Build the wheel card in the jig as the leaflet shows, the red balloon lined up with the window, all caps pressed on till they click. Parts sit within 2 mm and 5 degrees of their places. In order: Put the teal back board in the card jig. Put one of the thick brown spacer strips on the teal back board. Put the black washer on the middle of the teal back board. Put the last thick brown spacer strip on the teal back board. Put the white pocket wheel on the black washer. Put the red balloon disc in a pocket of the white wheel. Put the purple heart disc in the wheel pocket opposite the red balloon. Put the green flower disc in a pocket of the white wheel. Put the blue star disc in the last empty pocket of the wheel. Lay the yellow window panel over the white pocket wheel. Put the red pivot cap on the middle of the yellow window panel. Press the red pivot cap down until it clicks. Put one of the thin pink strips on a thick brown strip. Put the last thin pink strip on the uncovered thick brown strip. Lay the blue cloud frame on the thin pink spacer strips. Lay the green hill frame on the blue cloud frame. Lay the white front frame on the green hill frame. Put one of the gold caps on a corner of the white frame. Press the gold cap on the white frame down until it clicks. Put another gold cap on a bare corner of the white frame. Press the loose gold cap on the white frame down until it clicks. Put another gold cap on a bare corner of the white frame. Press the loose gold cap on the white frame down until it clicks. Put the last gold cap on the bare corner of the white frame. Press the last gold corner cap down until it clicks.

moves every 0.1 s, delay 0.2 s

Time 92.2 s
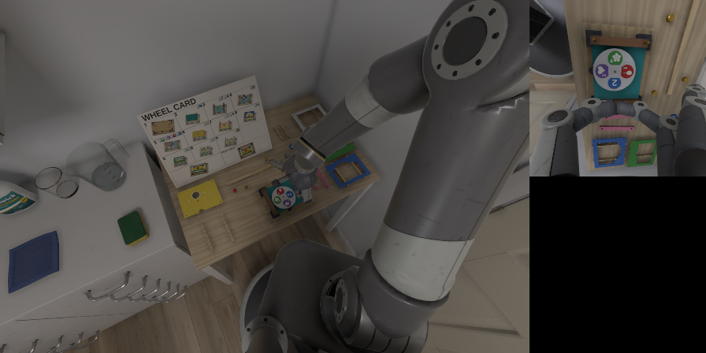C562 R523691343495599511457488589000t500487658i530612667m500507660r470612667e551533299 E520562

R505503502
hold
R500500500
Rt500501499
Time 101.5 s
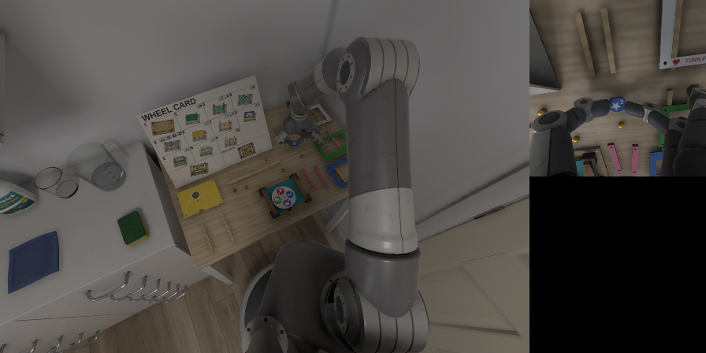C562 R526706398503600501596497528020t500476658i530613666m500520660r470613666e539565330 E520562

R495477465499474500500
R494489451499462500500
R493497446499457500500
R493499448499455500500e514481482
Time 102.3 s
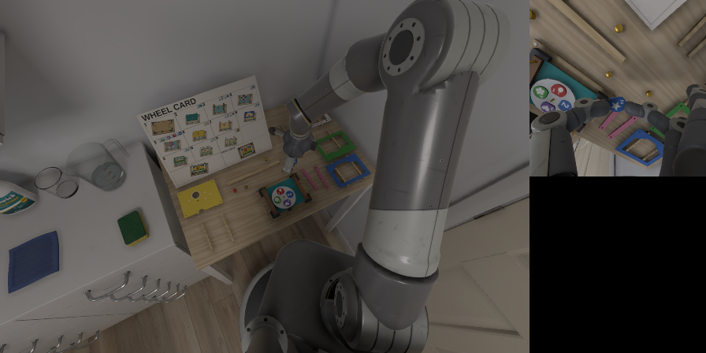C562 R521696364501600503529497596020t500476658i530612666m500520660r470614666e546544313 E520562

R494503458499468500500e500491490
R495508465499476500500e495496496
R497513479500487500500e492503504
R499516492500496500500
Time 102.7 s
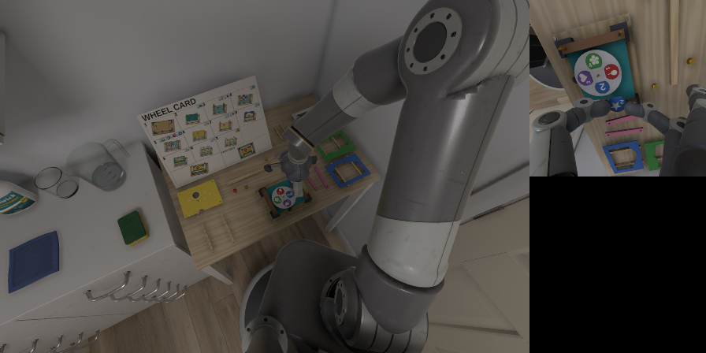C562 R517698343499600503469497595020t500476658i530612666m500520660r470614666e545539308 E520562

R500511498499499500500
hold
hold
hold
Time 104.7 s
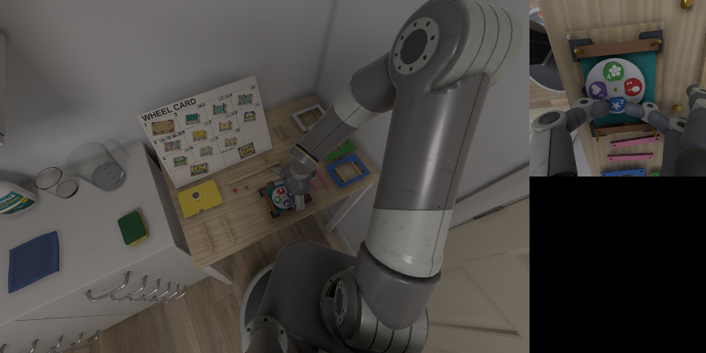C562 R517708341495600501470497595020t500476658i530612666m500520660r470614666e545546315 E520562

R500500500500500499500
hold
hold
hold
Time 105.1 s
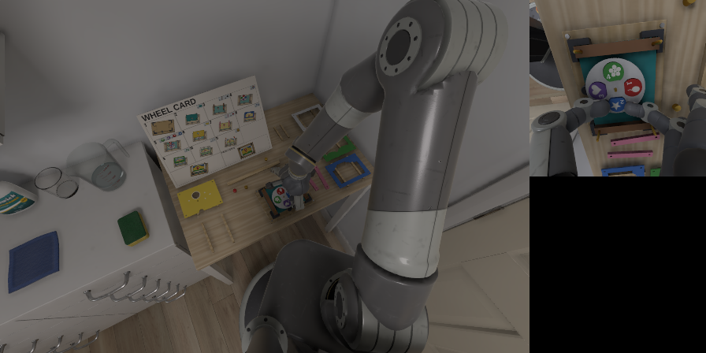C562 R517708341496600502470497595020t500476657i530612666m500520660r470614666e543545315 E520562

hold
Rt500501500r500502498
Rt500501500m500499500r500501500
Rt500498500m500501500
Rt500497500m500503500r500502499
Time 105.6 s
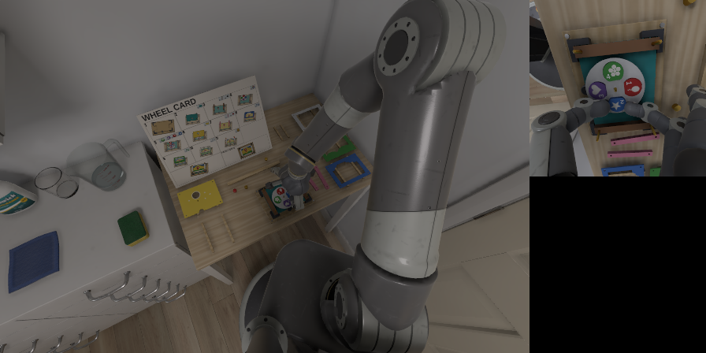C562 R517708341496600502470497595020t500476658i530612666m500520660r470612667e543545315 E520562

Rt500496500m500504500
Rr500499501
Rr500499500
hold
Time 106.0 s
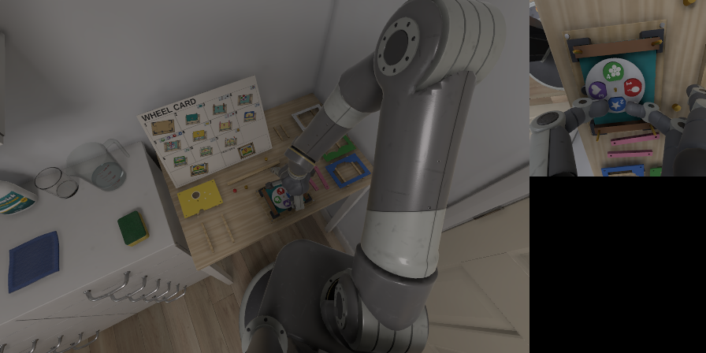C562 R517708341496600502470497595026t500474658i530612666m500523660r470613666e543545315 E520562

hold
R500499500
R500497500
R500495500
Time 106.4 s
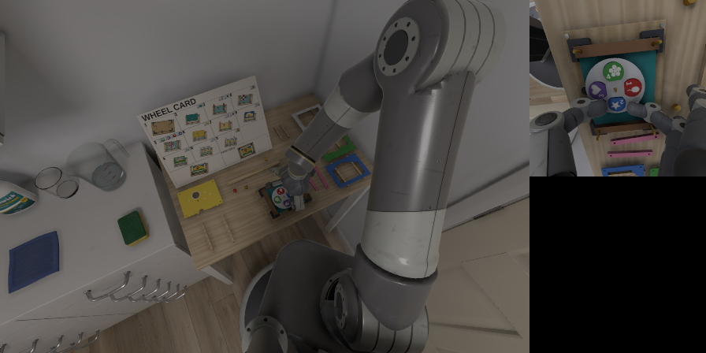C562 R517707341496600502470497595028t500473658i530612666m500524660r470608670e543545315 E520562

R500493500i500504497r500508495
R500489500i500508494m500501500r500510493
R500485500i500510493r500507494
R500483499i500508494r500511491
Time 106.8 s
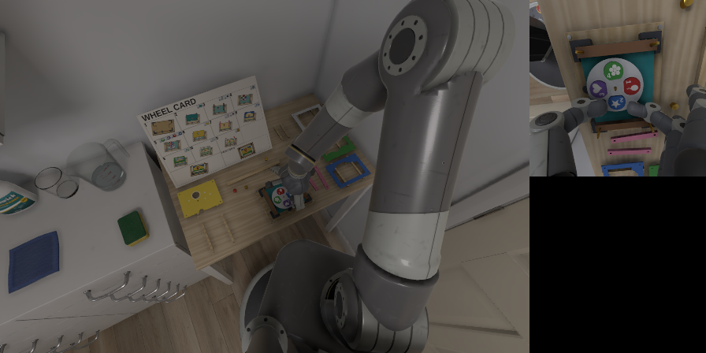C562 R517705341496600502470497595028t500472658i530614665m500524660r470611668e545543312 E520562

R501486500t500501500i500505496
R501493500r500508493
Ri500503498
hold
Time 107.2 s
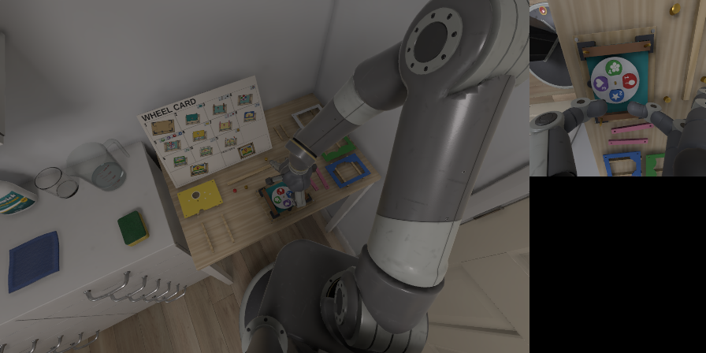C562 R517698341496600502470497595029t500473658i530622659m500525660r470623658e548540308 E520562

Ri500502498r500504496
R499498499t500501500i500501499m500498499r500504497
R496492498500498500500m500499500r500503497
R489491494500494499500r500504496
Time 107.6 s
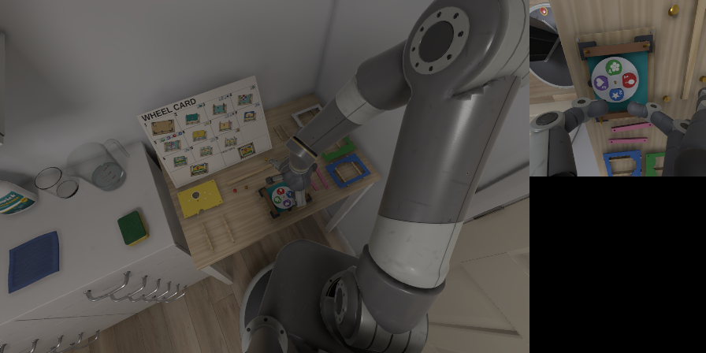C562 R517698341496600502470497595028t500473657i530625657m500525660r470621660e548540308 E520562

R478496489499486498500r500502498
R473505488499484497500
R478515491500488497500
R487519494500492499500
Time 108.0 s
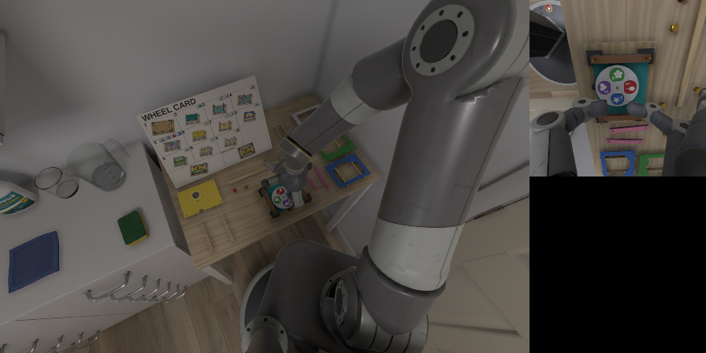C562 R510696337498600501457499590027t500474658i530625657m500524660r470625657e542539308 E520562

R495517497
R499512499
R500505500
hold
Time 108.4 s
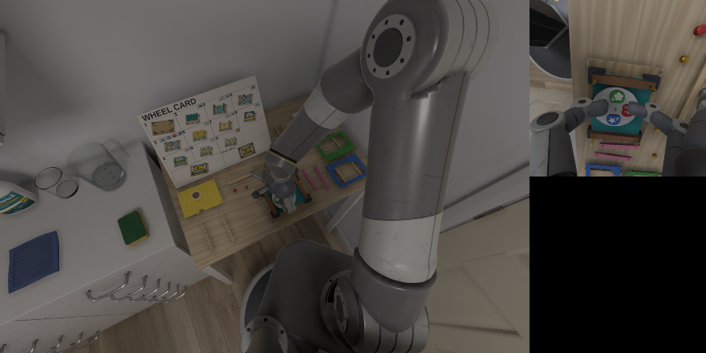C562 R505704335500600500448500586027t500474658i530625657m500524660r470625656e535543312 E520562

hold
hold
R500503500
R500507500
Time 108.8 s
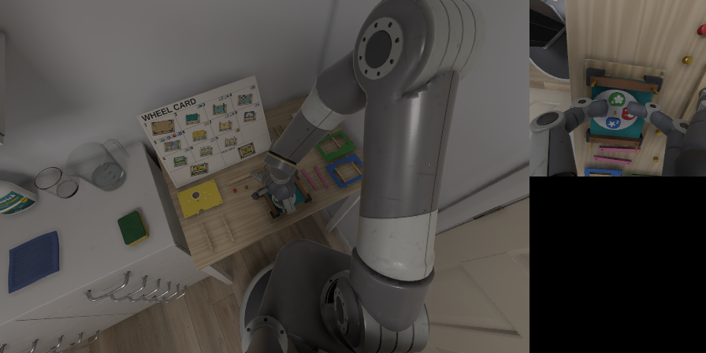C562 R505704335500600500448500586027t500474658i530625657m500524660r470625657e535543313 E520562

R501508500
R501506500
hold
hold
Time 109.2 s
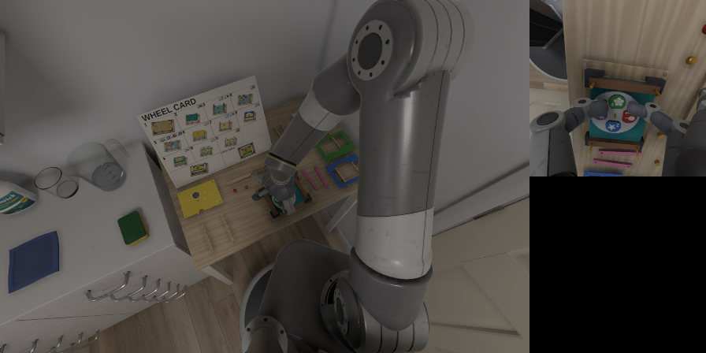C562 R506707335500600500448500586027t500474658i530625657m500524660r470625656e533545314 E520562

R500500500
hold
Rt500504500m500496500
Rm500495500
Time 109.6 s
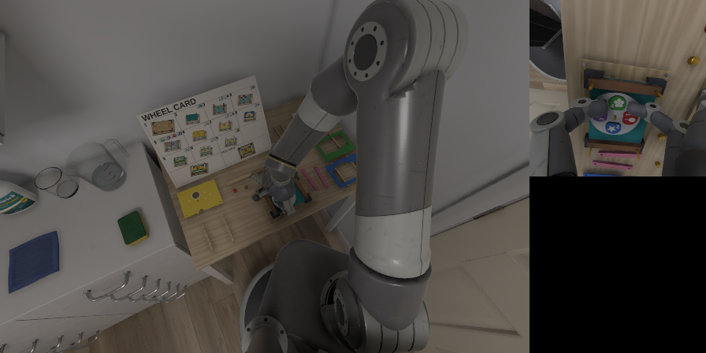C562 R506708335500600500448499586027t500474658i530625657m500524660r470625656e533545315 E520562

Rt500504500
Rt500504500m500495500
Rt500499500i500499501m500498499r500499501
Rt500500499i500495504m500497498r500495505
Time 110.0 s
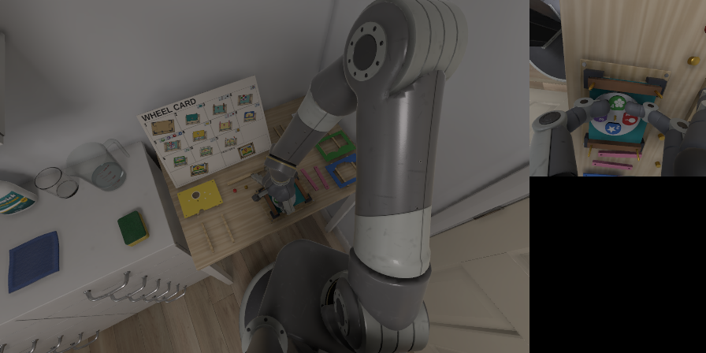C562 R506707335500600500448499586021t500477658i530625657m500521661r470625656e533545315 E520562

Ri500493506r500493506
Rt500502499i500493506m500497499r500493506
Ri500493506
Ri500494504r500496503
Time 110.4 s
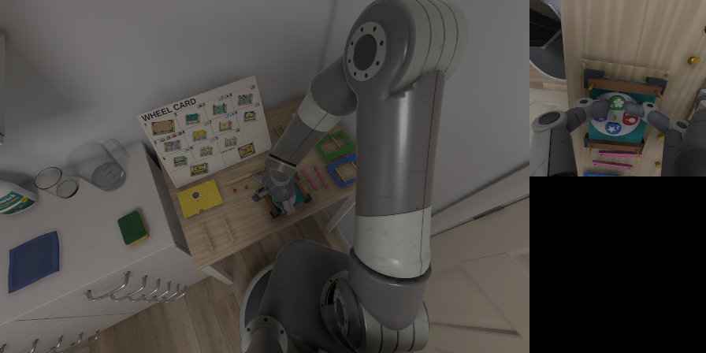C562 R506708335500600500448499586021t500476658i530619662m500520660r470619662e533545315 E520562

Ri500497502
hold
Ri500499501r500497502
R500500500500502499500
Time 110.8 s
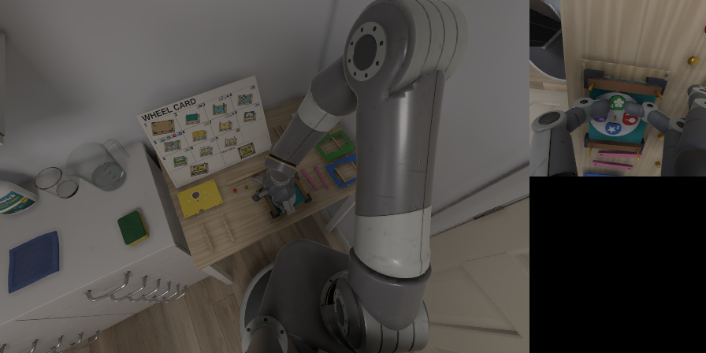C562 R506707335500600500448499586020t500476658i530614665m500520660r470615665e533545315 E520562

R500500500500505499500
R500500500500506500500
R500500499500505501500
R500500499500503500500
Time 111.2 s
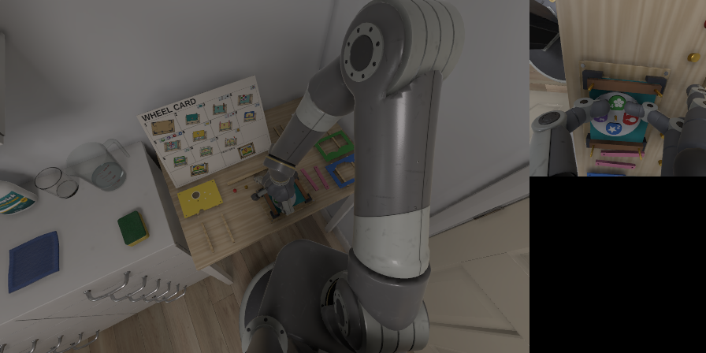C562 R506708335500600500455500589020t500476658i530613667m500520660r470613666e532545314 E520562

hold
hold
hold
hold
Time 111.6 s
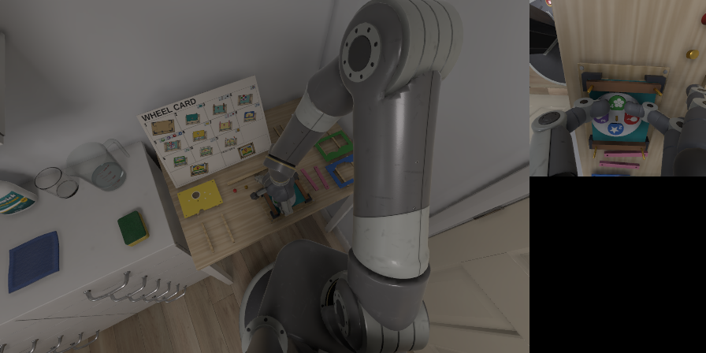C562 R506708335501600500456500590020t500476658i530613667m500520660r470613666e532545314 E520562

Rt500501499m500498499
Rt500501500m500499500
Rt500499500m500501500
Rt500497500m500503500
Rt500496500m500504500
Rt500496500m500504500
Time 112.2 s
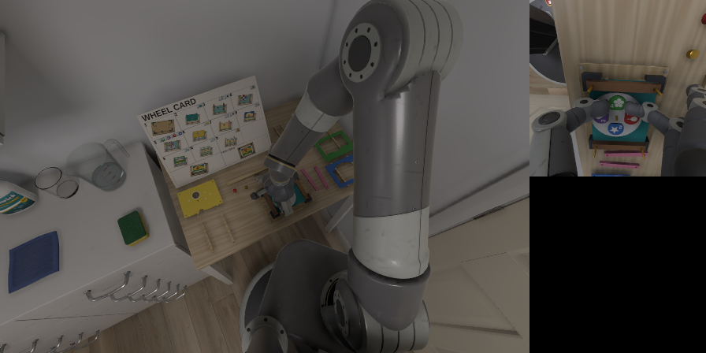C562 R506708335501600500456500590021t500476658i530613667m500520660r470613666e532545314 E520562

hold
hold
R500499500
hold
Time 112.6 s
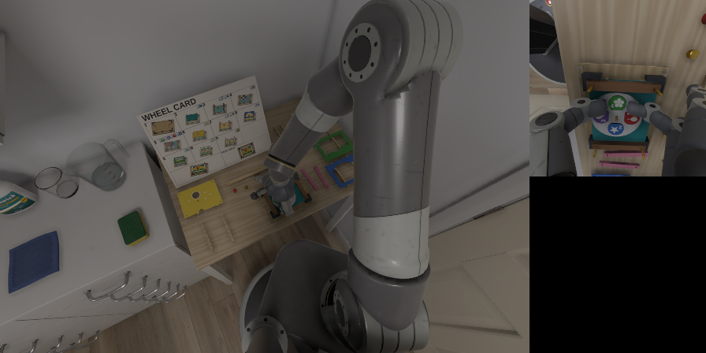C562 R506708335501600500456500590029t500472658i530613667m500524660r470613666e532545314 E520562

R500498500t500501500
R500496500i500504497r500504497
R500493500i500508494r500508494
R500489500i500510492r500509493e512494495
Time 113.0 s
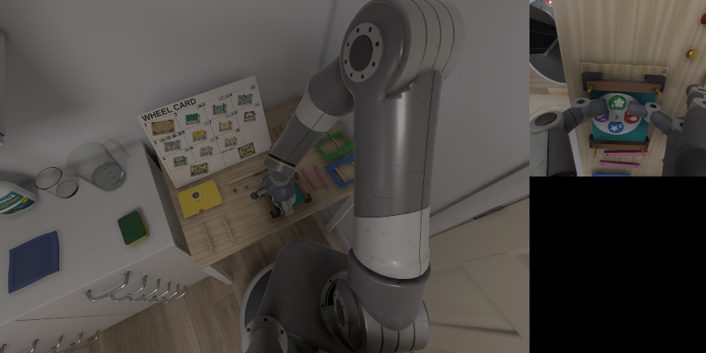C562 R506707335501600500456500590029t500472658i530613667m500525660r470613666e532545314 E520562

R502487501i500508493r500507494e515493493
R508489504r500505496e516494494
R513491506i500503497e517495495
R515491507e517495495
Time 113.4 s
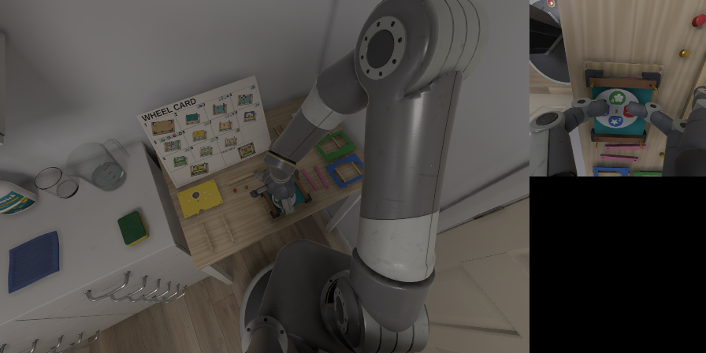C562 R506702335501600501456500590028t500473658i530622659m500525660r470622659e538542311 E520562

R514492506e515496495
R508496504e508498497
hold
hold
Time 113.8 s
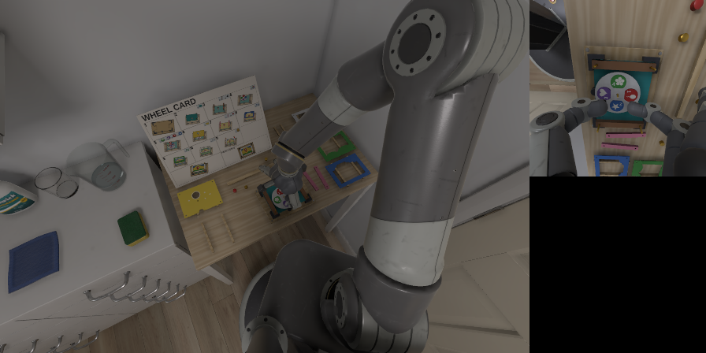C562 R512698338500600500456500590028t500473658i530624657m500525660r470625657e543540309 E520562

hold
R500494499500496500500t500501500m500499500
R500490498500491500500
R501493496500481500500
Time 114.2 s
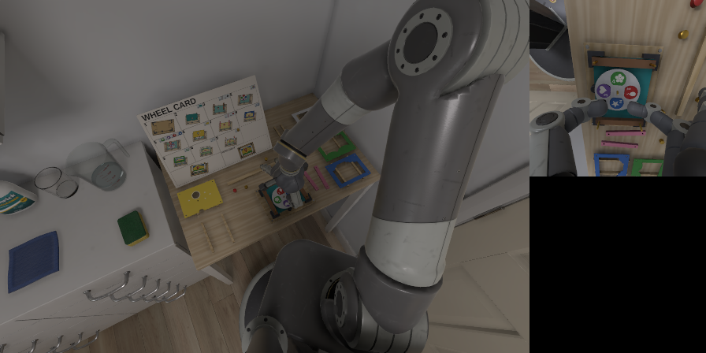C562 R512697338500600500454500589028t500473658i530624657m500525660r470625657e544539308 E520562

R501498494500471500500
R501500494499463500500
R502500494499459500500
R502500494500458500500
